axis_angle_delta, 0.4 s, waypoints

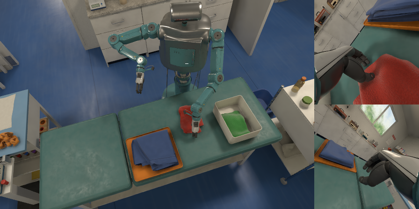R 480 -261 963, 39 0 -92, 92 0 39, 26, tips 15 27 124, 21 67 126, 4 68 125. L 628 173 716, -10 -2 -100, -97 -22 10, 35, tips 15 -24 124, 21 -72 125, 4 -74 125. Base. Camera 1377 151 2253, -52 -17 -84, -21 98 -7

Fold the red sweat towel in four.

right position: 0.0 0.0 0.0; gripper: 2.6; thumb: 0.0 0.0 0.0; index: 0.0 -0.1 0.0; middle: 0.0 0.0 0.0
left position: -0.6 -0.1 -0.2; rotation: 0.00 1.00 0.00 1.2; gripper: 2.6; thumb: 0.0 -0.4 0.0; index: 0.0 0.6 0.0; middle: 0.0 0.6 0.0
base: 0.0 0.0 0.0
